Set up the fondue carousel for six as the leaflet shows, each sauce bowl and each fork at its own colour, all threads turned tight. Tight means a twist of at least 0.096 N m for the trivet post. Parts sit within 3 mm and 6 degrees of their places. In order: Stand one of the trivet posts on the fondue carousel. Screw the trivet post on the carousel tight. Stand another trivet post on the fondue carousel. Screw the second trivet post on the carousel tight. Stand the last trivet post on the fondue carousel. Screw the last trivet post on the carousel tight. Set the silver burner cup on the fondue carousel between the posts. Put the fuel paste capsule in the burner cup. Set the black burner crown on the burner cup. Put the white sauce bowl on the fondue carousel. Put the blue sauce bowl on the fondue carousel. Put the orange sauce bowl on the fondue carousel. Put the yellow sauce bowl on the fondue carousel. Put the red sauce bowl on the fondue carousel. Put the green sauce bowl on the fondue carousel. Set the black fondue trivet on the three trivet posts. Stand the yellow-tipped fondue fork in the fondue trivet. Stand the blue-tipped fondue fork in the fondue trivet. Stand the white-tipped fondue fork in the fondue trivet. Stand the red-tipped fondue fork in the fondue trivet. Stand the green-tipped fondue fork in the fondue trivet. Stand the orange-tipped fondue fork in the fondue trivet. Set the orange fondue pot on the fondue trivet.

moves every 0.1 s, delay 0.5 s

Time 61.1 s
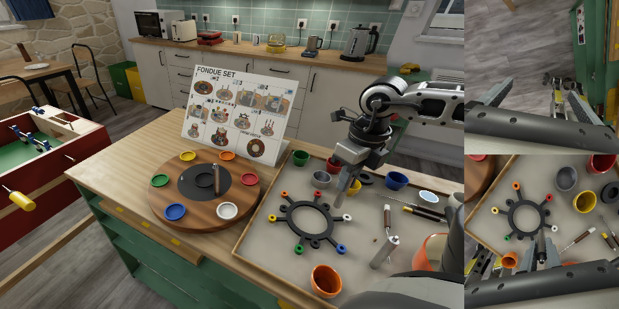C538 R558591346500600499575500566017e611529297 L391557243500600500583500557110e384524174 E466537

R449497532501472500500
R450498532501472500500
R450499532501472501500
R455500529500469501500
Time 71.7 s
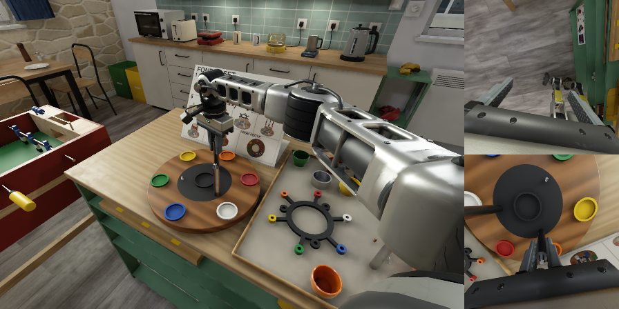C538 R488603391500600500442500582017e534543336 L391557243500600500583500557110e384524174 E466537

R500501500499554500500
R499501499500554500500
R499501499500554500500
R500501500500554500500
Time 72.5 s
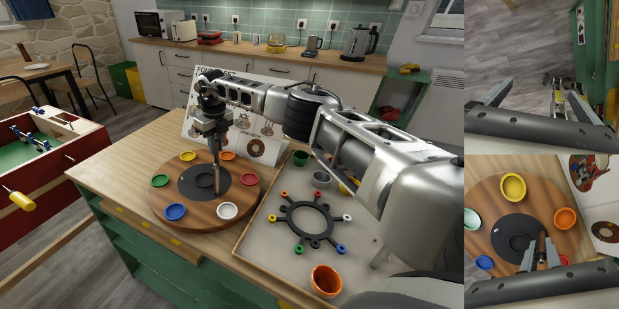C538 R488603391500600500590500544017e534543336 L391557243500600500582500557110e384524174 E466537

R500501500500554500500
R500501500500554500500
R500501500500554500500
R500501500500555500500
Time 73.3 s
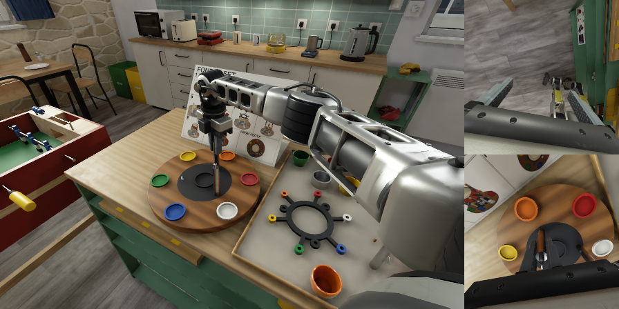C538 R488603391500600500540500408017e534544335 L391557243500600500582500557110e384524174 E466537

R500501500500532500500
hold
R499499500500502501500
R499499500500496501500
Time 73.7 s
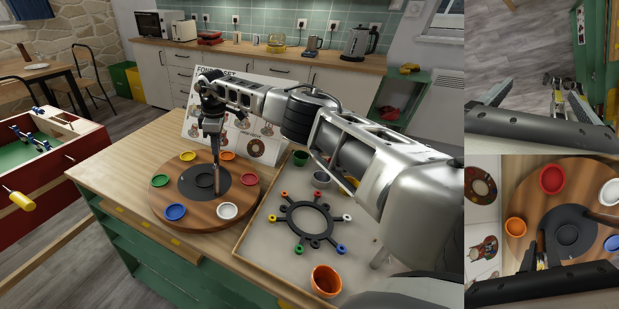C538 R488603391500600500470500405017e534545335 L391557243500600500582500557110e384524174 E466537

R500500500500477500500
R500500500500457500500
R500500500500448500500
R500500500500446500500
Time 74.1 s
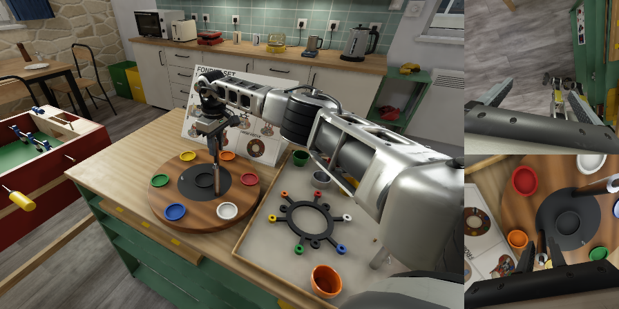C538 R487603390500600500444500417027e534545335 L391557243500600500582500557110e384524174 E466537

R500500500500446500500
R500500500501446500500
R500500500501446500500
R500500500500445500500
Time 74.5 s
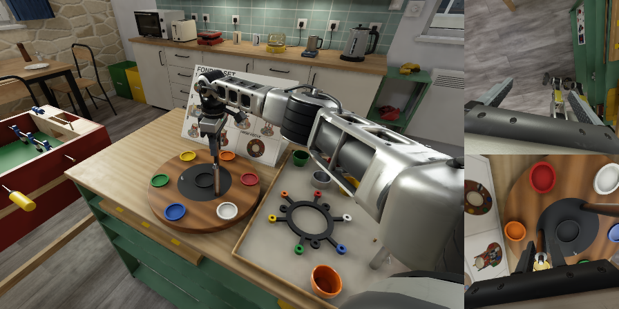C538 R487603391500600500494500400027e534545335 L391557243500600500582500557110e384524174 E466537

R500500500500445500500
R500500500500446500500
R500500500500446500500
R500500500500446500500
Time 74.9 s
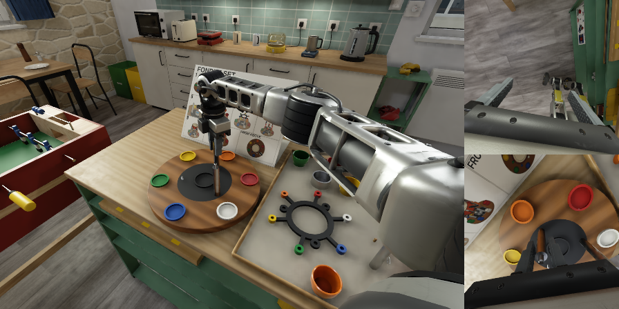C538 R487603390500600500575500434027e534544335 L391557243500600500583500557110e384524174 E466537

R500500501500446500500
R500500501500446500500
R500500500500445501500
R500500500500445501500
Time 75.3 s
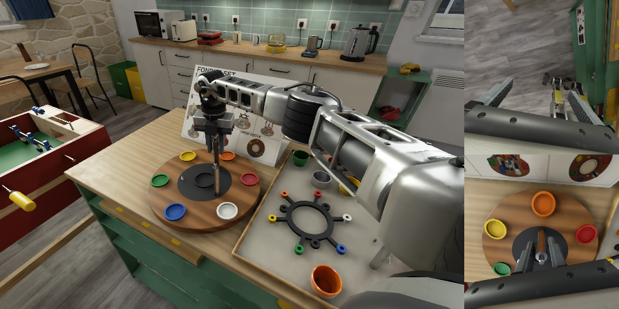C538 R487603390500600500600500499027e534544336 L391557243500600500582500557110e384524174 E466537

R500500500500446500500
R500500500500446500500
R500500500500446500500
R501500500500446500500
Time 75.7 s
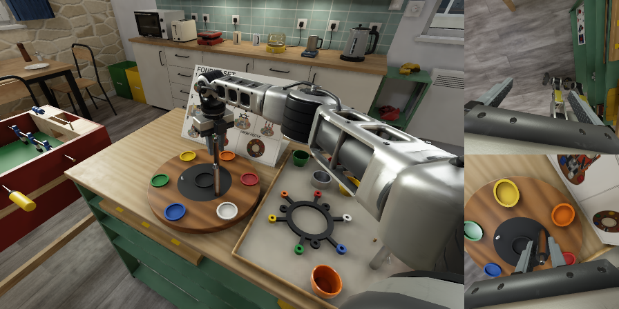C538 R487603391500600500569500572027e534543336 L391557243500600500582500557110e384524174 E466537

R500500500500446500500
R500500500500446500500
R500500500500446500500
R500500500500445500500
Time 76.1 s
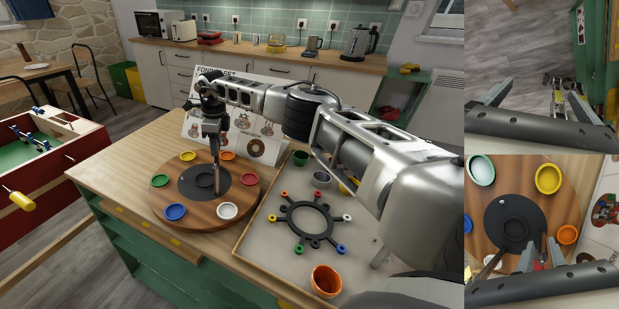C538 R487603391500600500486500599027e534543336 L391557243500600500582500557110e384524174 E466537

R500500500500445500500
R500500500500446500500
R500500500500446500500
R500500500500449500500
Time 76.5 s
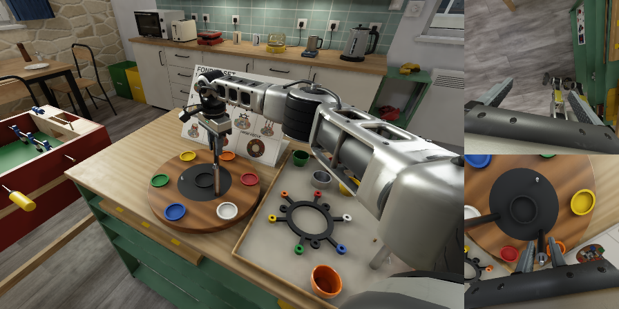C538 R487603391500600500418500558027e534543336 L391557243500600500582500557110e384524174 E466537

R500500500500468500500
hold
hold
R500500500500500500500
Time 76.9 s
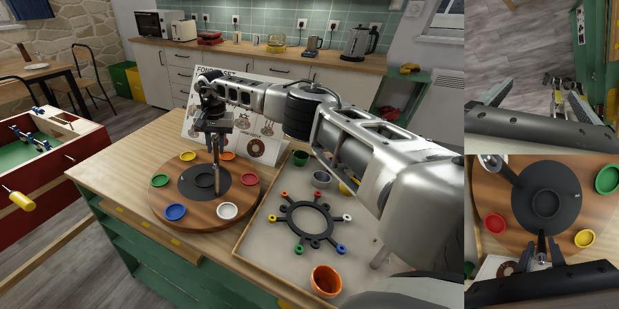C538 R487603391500600500400500490027e534542336 L391557243500600500582500557110e384524174 E466537

hold
R500500500500500500473
hold
hold
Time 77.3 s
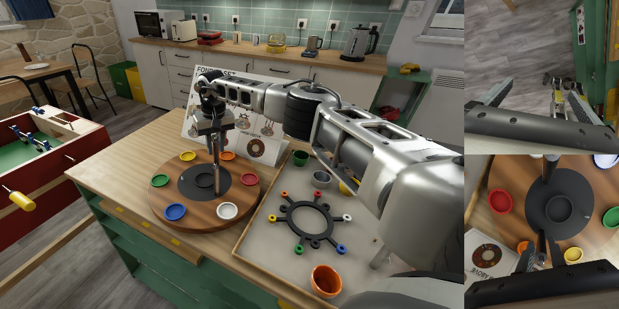C538 R487603391500600500407500463027e534542336 L391557243500600500582500557110e384524174 E466537

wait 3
R500500500500504500500
R500500500500523500500
R500500500500543500500
R500500500500552500500
R500500500500554500500
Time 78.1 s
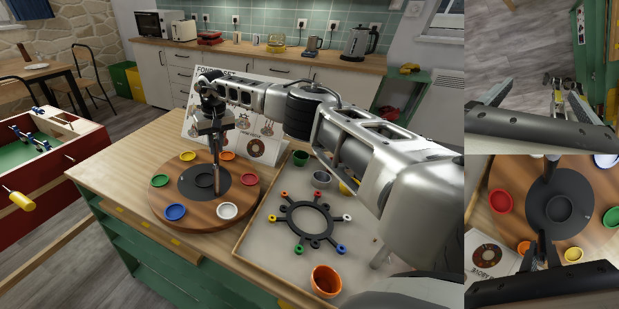C538 R488603391500600500407500463017e534542336 L391557243500600500582500557110e384524174 E466537

R500500500500554500500
R500500500500554500500
R500500500500554500500
R500500500500554500500
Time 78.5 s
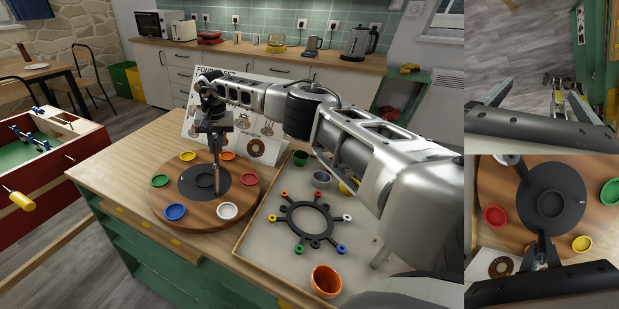C538 R488603391500600500403500525017e534542336 L391557243500600500582500557110e384524174 E466537

R500500500500555500500
R500500499500555500500
R500500499500554500500
R500500500500554500500
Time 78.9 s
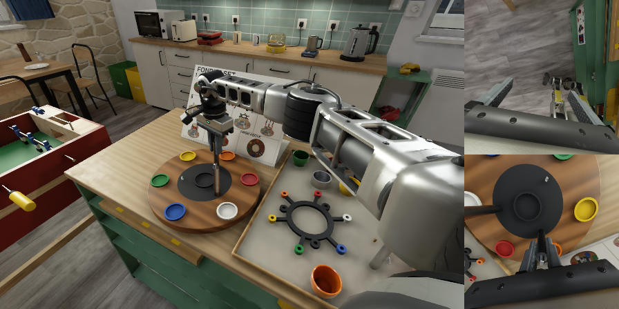C538 R488603391500600500442500582017e534543336 L391557243500600500582500557110e384524174 E466537

R500500500500554500500
R500500500500554500500
R500500499500554500500
R500500499500555500500
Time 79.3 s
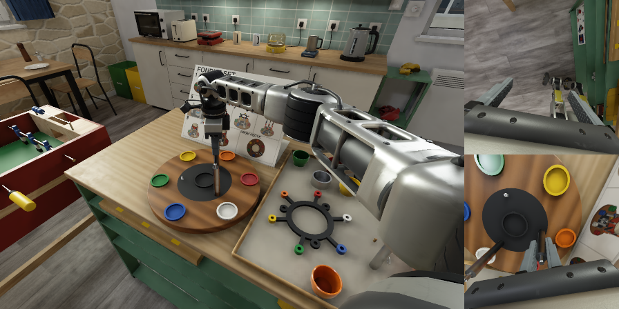C538 R488603391500600500530500596017e534543336 L391557243500600500583500557110e384524174 E466537

R500500499500555500500
R500500500500554500500
R499500500500554500500
R500500499500554500500
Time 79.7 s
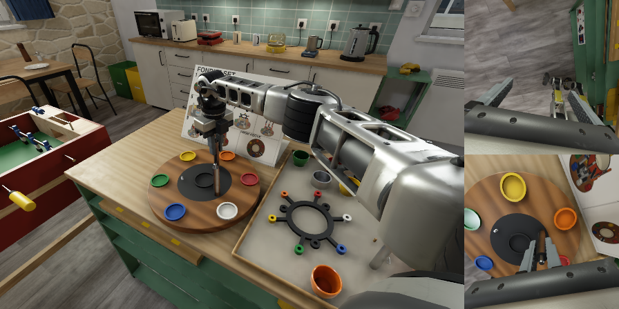C538 R488603391500600500585500553017e534543336 L391557243500600500582500557110e384524174 E466537

R500500499500554500500
R500500499500555500500
R499500500500555500500
R499500500500554500500
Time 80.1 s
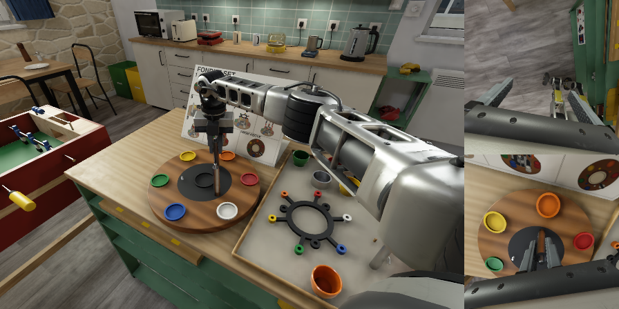C538 R488603391500600500597500475017e534544336 L391557243500600500582500557110e384524174 E466537

R500500499500554500500
R500500499500554500500
R500500500500554500500
R499500500500551500510
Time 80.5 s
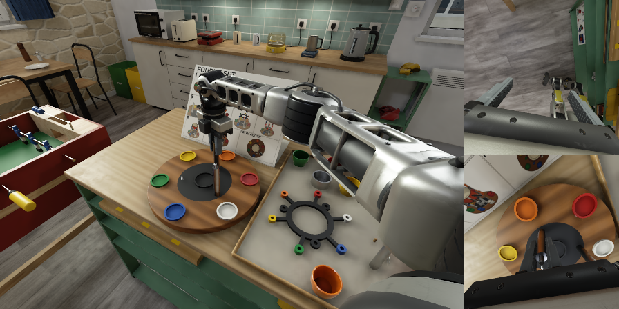C538 R488603391500600500548500412017e534544335 L391557243500600500583500557110e384524174 E466537

R499500500500532500500
R500501500500508500500
R501500500500479500500
R501500500500457500500
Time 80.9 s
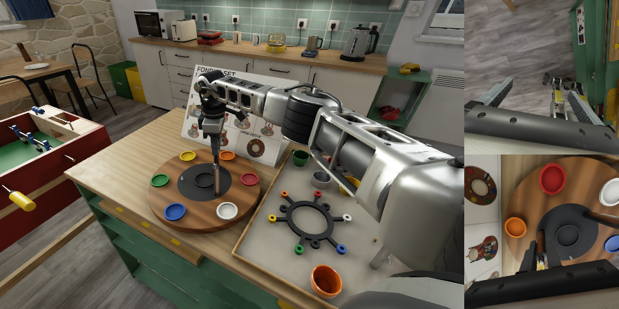C538 R488604391500600500470500404017e534544335 L391557243500600500583500557110e384524174 E466537

R500500500500448501500
R500500500500446500500
R500500500500445500500
R500500500500445500500
